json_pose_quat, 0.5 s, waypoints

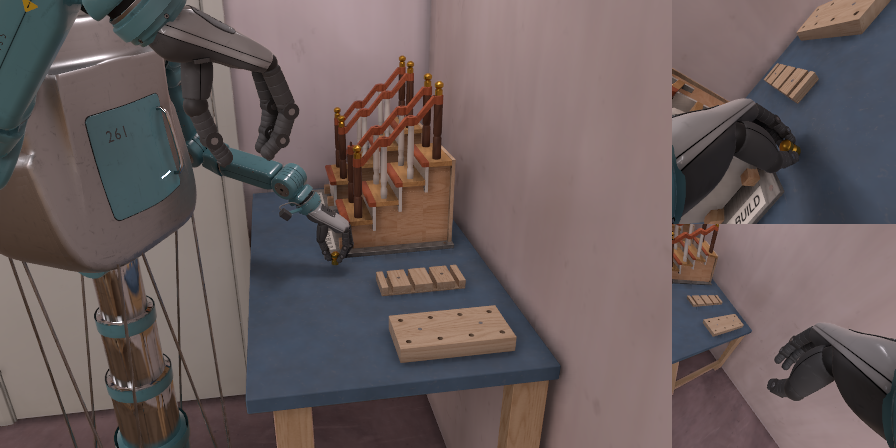R 550 -359 1433, 3 7 -100, 71 70 7, 25, tips 15 27 124, 24 67 126, 7 67 126. L 352 365 914, 0 0 -100, -96 -28 0, 10, tips 15 -33 124, 24 -58 125, 6 -57 126. Base. Camera 825 -829 1597, -33 84 -42, 94 35 -4
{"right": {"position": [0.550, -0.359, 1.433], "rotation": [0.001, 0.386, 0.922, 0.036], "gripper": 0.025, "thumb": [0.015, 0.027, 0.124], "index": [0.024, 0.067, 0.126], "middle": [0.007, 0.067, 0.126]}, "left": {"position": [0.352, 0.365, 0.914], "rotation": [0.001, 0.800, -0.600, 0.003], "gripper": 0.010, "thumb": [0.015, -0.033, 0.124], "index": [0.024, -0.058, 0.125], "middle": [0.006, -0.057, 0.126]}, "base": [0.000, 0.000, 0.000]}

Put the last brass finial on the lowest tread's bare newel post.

{"right": {"index": [0.024, 0.067, 0.125]}, "left": {"position": [0.355, 0.379, 1.028], "rotation": [0.009, 0.772, -0.636, -0.017], "gripper": 0.000, "thumb": [0.016, -0.045, 0.120], "index": [0.023, -0.053, 0.124], "middle": [0.006, -0.051, 0.123]}}
